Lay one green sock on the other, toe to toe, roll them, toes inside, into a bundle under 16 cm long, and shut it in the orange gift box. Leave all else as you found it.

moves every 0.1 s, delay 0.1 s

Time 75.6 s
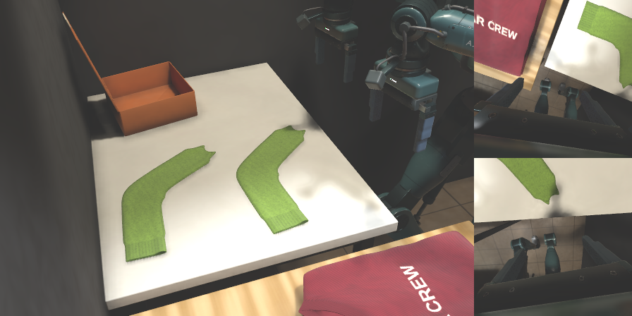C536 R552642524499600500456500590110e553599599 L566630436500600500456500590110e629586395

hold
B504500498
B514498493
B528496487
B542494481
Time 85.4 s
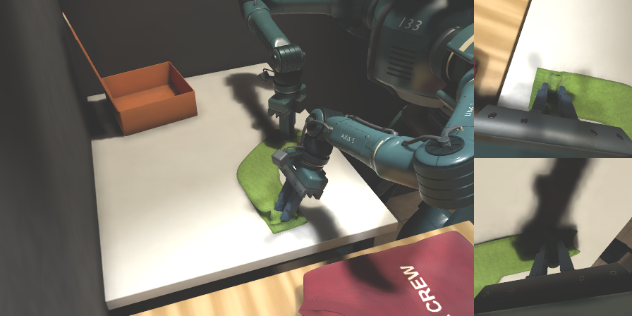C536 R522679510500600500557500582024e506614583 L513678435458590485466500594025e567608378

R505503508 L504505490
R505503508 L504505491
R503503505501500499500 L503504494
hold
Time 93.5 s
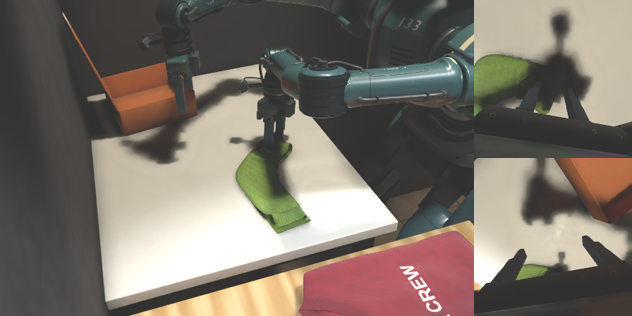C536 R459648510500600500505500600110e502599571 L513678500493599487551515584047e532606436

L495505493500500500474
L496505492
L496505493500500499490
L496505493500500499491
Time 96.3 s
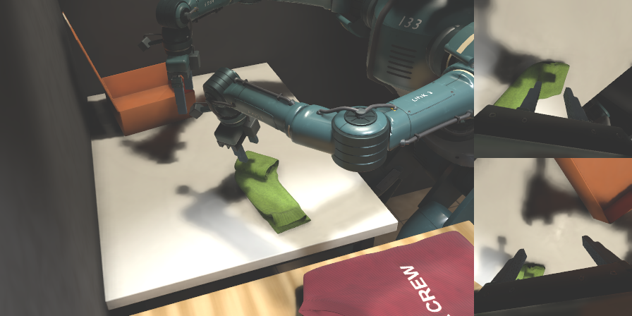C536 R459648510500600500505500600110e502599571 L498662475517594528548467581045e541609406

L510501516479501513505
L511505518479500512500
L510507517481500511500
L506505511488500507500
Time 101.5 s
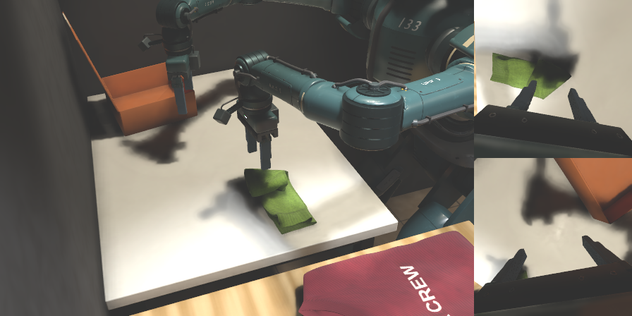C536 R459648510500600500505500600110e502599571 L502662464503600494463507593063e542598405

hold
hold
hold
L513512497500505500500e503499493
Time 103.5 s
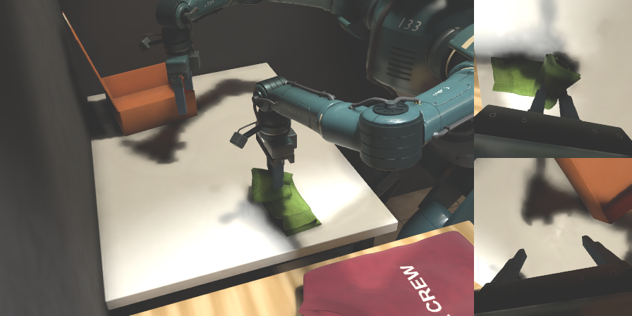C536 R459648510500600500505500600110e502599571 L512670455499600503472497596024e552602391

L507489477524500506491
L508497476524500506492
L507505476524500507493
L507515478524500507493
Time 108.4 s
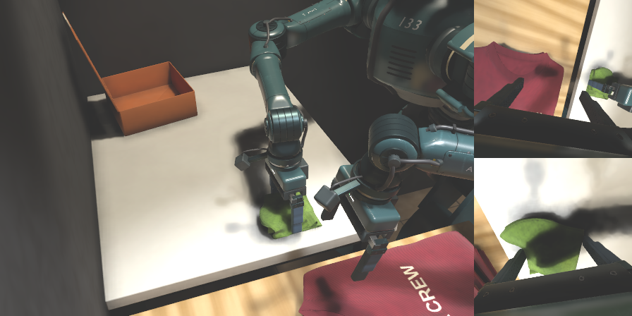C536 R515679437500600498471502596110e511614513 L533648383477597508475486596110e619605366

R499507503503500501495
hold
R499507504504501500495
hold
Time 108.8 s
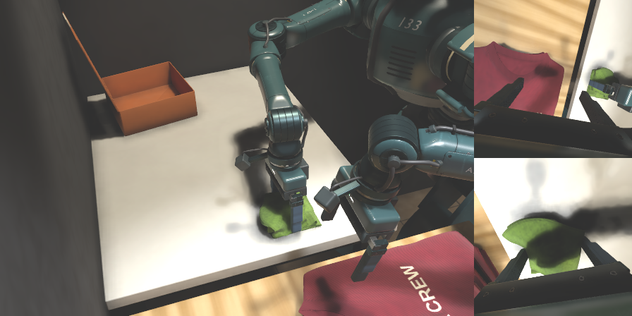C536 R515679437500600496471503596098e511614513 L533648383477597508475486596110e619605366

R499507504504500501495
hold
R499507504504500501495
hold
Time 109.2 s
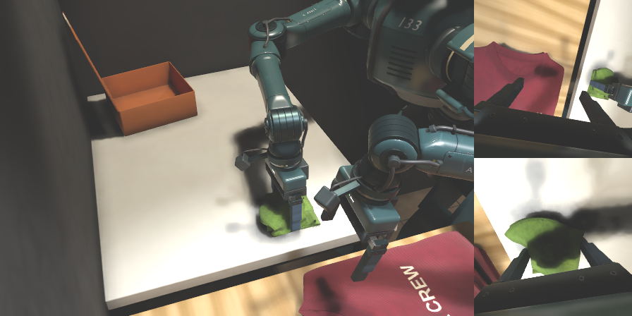C536 R515679437501600497471503596090e511614513 L533648383477597508475486596110e619605366

R499507504504500501495
hold
R499507504504500501495
hold
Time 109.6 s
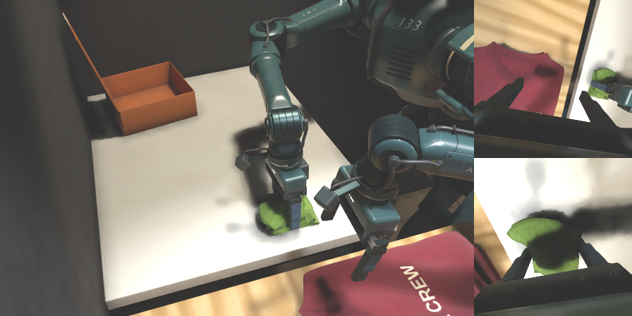C536 R515679437500600497471503596082e511614513 L533648383477597508475486596110e619605366

R499508504504500500495
hold
R499508504503500501495
hold
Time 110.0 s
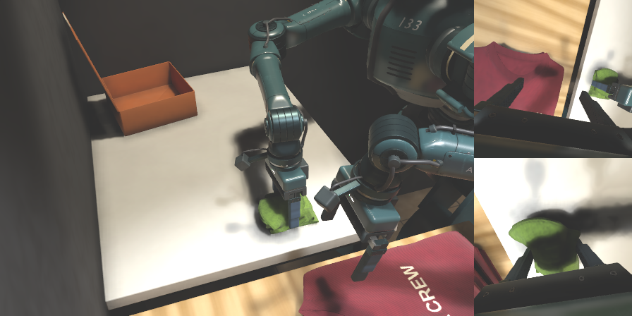C536 R515679437501600497471503596073e511614513 L533648383477597508475486596110e619605366

R498508504504500501495
hold
R499508504504501500495
hold
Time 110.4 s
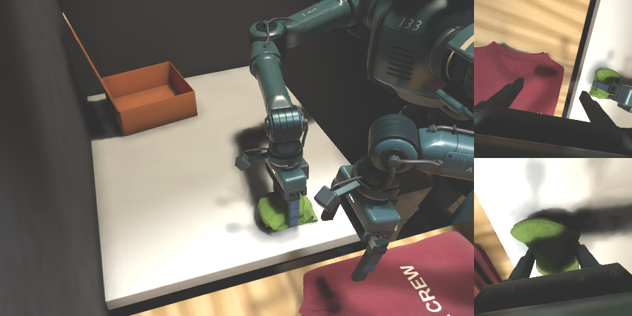C536 R515679437500600497471503596065e511614513 L533648383477597508475486596110e619605366

R499508504503500501495
hold
R498508504504500501495
hold
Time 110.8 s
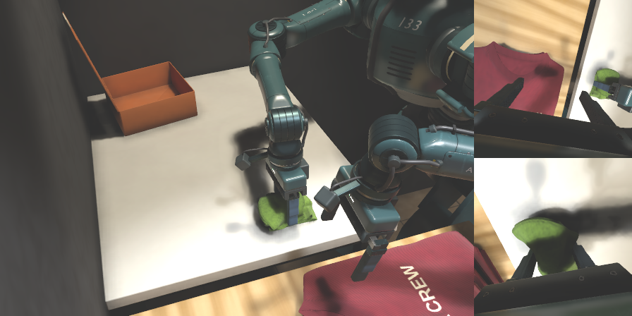C536 R515679437500600497471503596057e511614513 L533648383477597508475486596110e619605366

R499508503503500500495
hold
R499508504503500501495
hold
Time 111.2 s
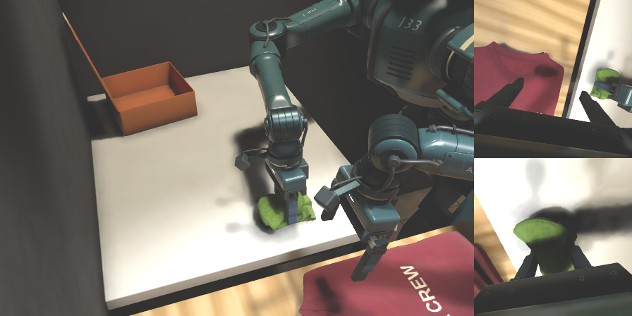C536 R515679437501600497471503596050e511614513 L533648383477597508475486596110e619605366

R499508504503500501495
hold
R498508503503500500495
hold
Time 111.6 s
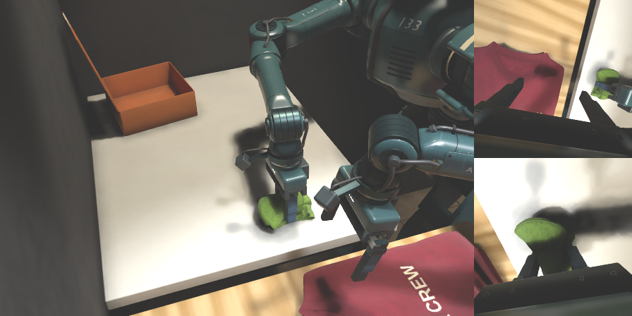C536 R515679437500600497471503596046e511614513 L533648383477597508475486596110e619605366

R499508503503501500495
hold
R499508503503500501495
hold
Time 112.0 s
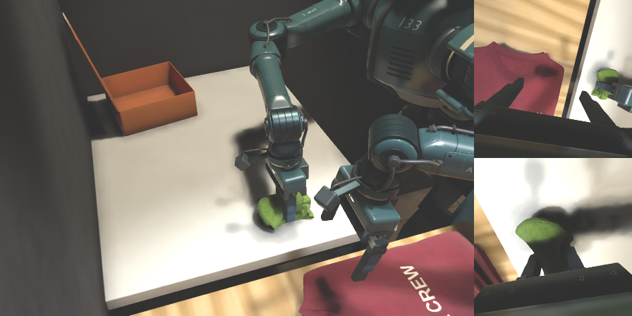C536 R515679437501600498472502596036e511614513 L533648383477597508475486596110e619605366

R498508504502500501495
hold
R498508504503500500495
R499508503
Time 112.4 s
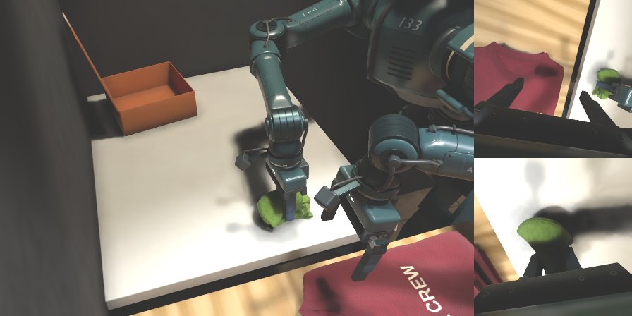C536 R515679437500600498471502596031e511614513 L533648383477597508475486596110e619605366

R499508503502500500495
hold
hold
hold
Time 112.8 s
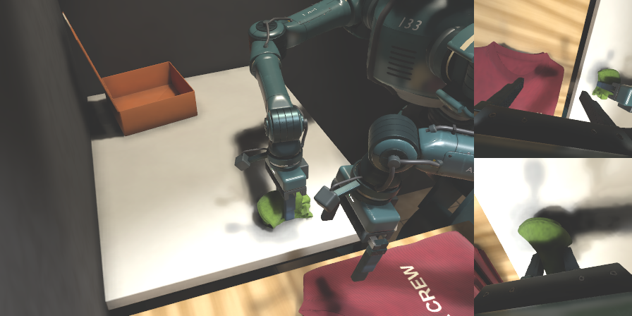C536 R515679437501600498471502596029e511614513 L533648383477597508475486596110e619605366

R499508503503500501495
hold
R499494503502504500500
R499472503502510500500
R499453502501513500495
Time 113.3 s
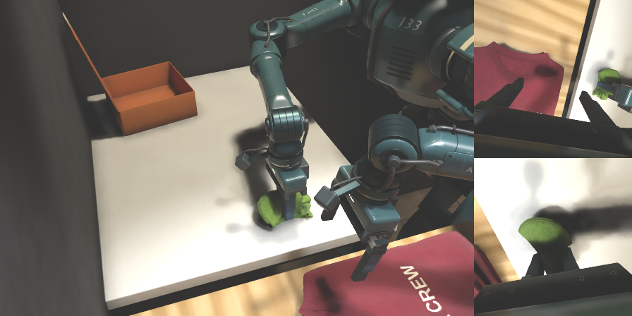C536 R515678438500600499473501596027e511614513 L533648383477597508475486596110e619606366

R499444502501514501500
R492448509501515501500
R484454519501517502500
R476466530501517503495
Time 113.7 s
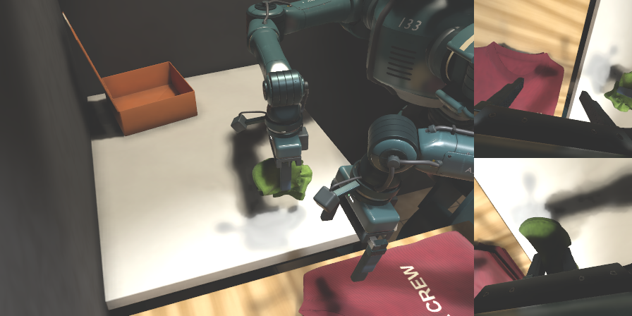C536 R513657439499600500493500600025e510602514 L533648383477597509475485596110e619605366

R470478537502515504500
R466489542502514504500
R465496543502513504500
R465499544502512504495
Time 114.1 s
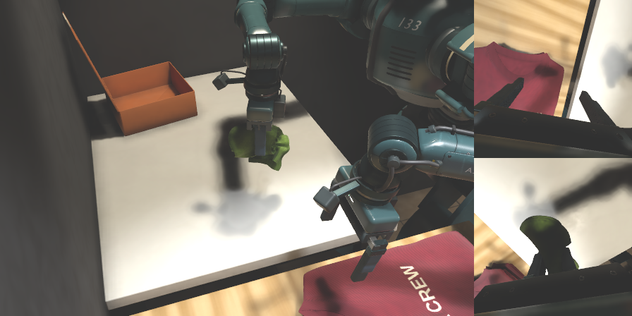C536 R502646454494600502516499599024e504596528 L533648383477597509475485596110e619605366

R465499544503512505500
R465499544503512505505
R465500543502512504500
R465500543502512504500
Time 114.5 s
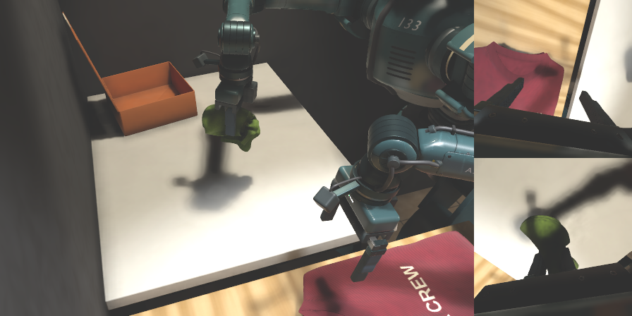C536 R487646472488599507533497594023e501595543 L533648383477597509475485596110e619605366

R465499543502512505500
R465499544502512505500
R465499544502512504500
R466499544502512504500
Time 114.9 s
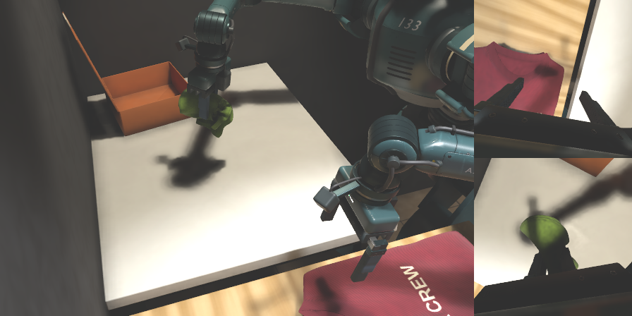C536 R472645491484598512549498587022e500594557 L533648383477597509475485596110e619605366

R466499544502512504500
R466499544502512504500
R467499544502512504505
R468499545501513503500
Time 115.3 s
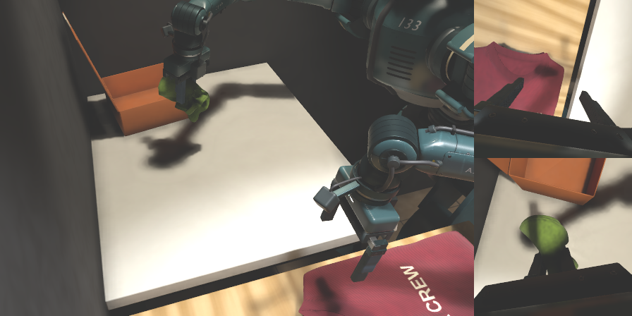C536 R457645510481597517563498577022e501595567 L533648383477597509475486596110e619605366

R469500546501513502500
R470501546501513502500
R471501546501513502500
R472501547500514501500
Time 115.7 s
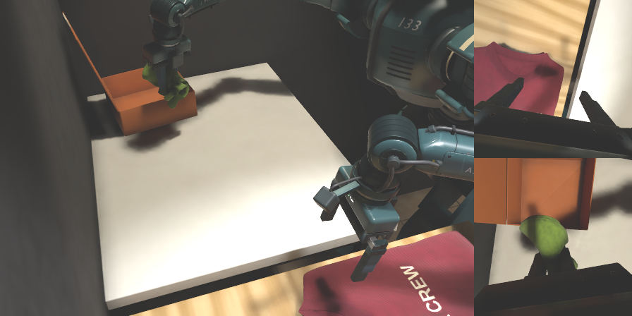C536 R444645529482596522576499565022e503595574 L533648383477597509475486596110e619605366

R473501547500514500500
R472502547500514500500
R472502546500514501500
R480501534501510501500
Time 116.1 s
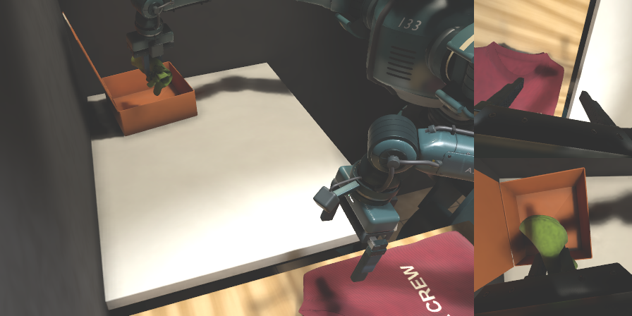C536 R432646549487596526588500548022e503597575 L533648383477597508475486596110e619605366

R491500516
hold
hold
hold
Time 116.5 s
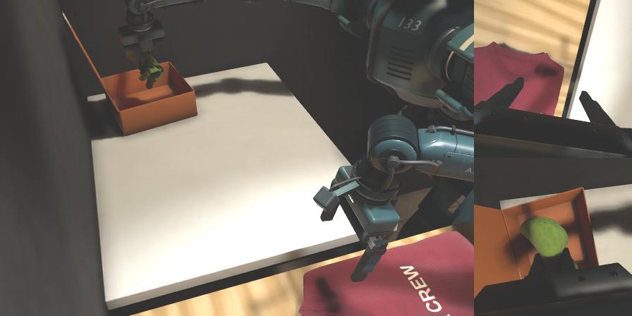C536 R427646558488595527592500540022e502598573 L533648383477597509475486596110e619605366

R500500500499501500500
hold
hold
R500517498
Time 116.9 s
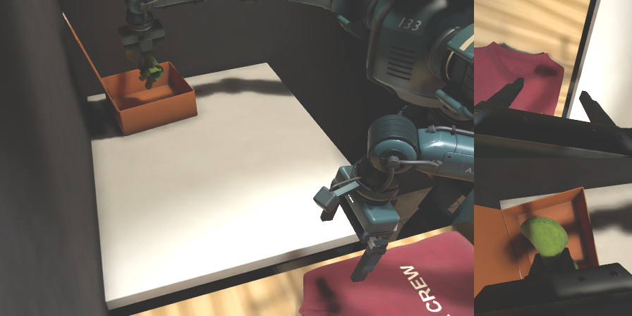C536 R427646558488596527592500540022e502598573 L533648383477597509475486596110e619605366

R500535497
R500545497
R499543497500499500500
R500543496
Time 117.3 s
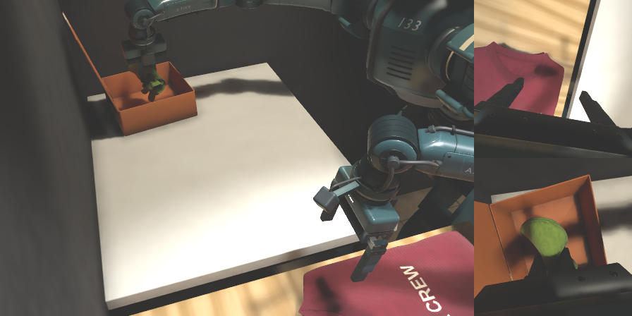C536 R427658558488596527592500540022e502603573 L533648383477597509475486596110e619605366

R500541497
R500533498
R500521499500500500540
R500510500500500500540
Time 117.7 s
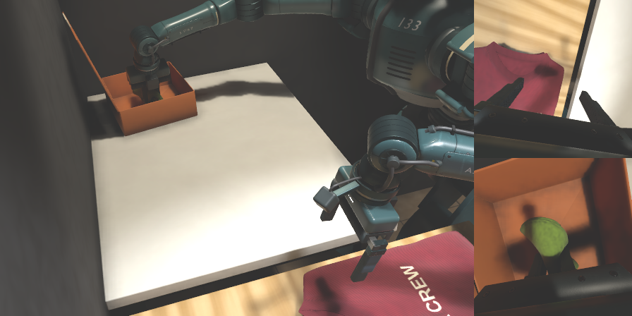C536 R427674556488596527591500541022e501611571 L533648383477597508475486596110e619605366

R500504500500500500540
R499501500500500500538
hold
R500500500
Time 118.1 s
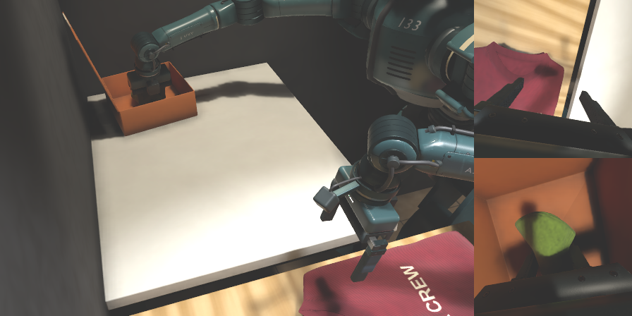C536 R427677556488596527591500541055e501612571 L533648383477597509475486596110e619605366

hold
hold
hold
hold
R500478500
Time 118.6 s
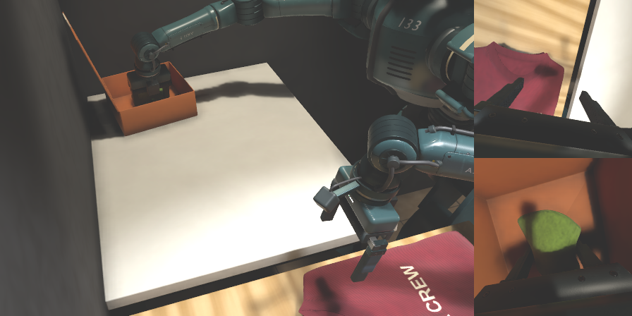C536 R427677556488596527591500541075e501612571 L533648383477597509475486596110e619605366

R500457500500500500504
R500446500500500501500
R500449498501499501500
R496455491505496504500
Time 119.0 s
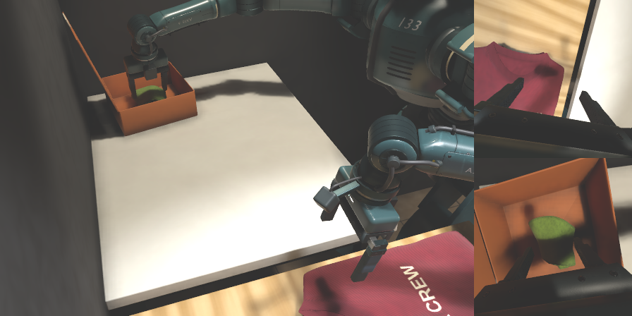C536 R427663556488595527591500541079e502605573 L533648383477597509475486596110e619605366

R493462483508492507500
R491472479510491509500e499484489
R490479478511490509500e499485486
R490483477512490510500e499489486
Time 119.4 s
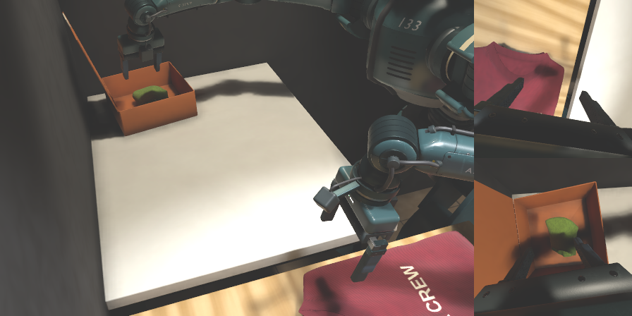C536 R424646550477591534587504549079e502597570 L533648383477597508474486596110e619606366

R490484477511490510497
R490484477511490510497
R491483477511489509500
R491482475511489510500
